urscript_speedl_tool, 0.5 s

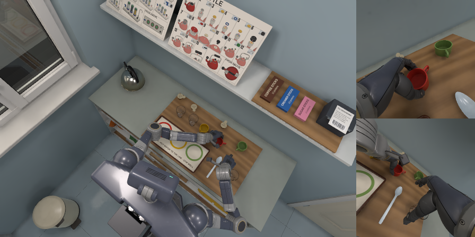R 355 1351 323, 0 100 0, 61 0 79, 96, tips 15 -12 123, 24 105 124, 6 106 125, -10 40 67, -21 39 60. L 368 1488 516, 31 94 -17, -66 8 -75, 61, tips 15 -10 125, 24 -86 126, 6 -85 125, -10 -40 62, -21 -39 56. Base. Camera 2347, 5 91 42, 100 -5 0

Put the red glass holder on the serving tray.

speedl(in_tool([-0.015, 0.074, 0.026, 0.00, 0.11, -0.10]), a=5) # right
rq_move(8) # right
set_thumb([0.000, 0.011, 0.003]) # right
set_index([0.002, -0.013, 0.002]) # right
set_middle([0.000, -0.009, 0.000]) # right
set_ring([0.000, 0.000, 0.000]) # right
set_little([0.000, 0.000, 0.000]) # right
speedl(in_tool([-0.005, 0.011, -0.078, 0.00, 0.00, 0.00]), a=5) # left
rq_move(133) # left
set_thumb([0.001, -0.003, 0.000]) # left
set_index([0.000, 0.000, 0.000]) # left
set_middle([0.000, 0.000, 0.000]) # left
set_ring([0.000, -0.001, -0.006]) # left
set_little([-0.002, -0.001, -0.004]) # left
set_base([0.000, 0.000, 0.000])
